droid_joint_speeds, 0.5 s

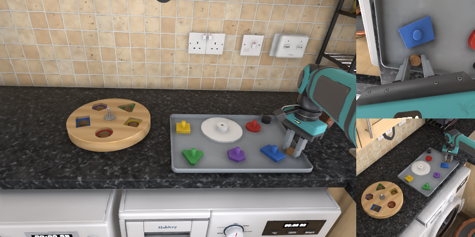R joints 22 -3 107 0 76 46, 576 -205 21, 0 0 -100, 93 37 0, 29. Camera 49 201 476, 83 -8 -55, -7 -100 5

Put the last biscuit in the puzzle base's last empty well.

[0.00, -0.01, -0.08, 0.00, 0.09, 0.00, 0.77]
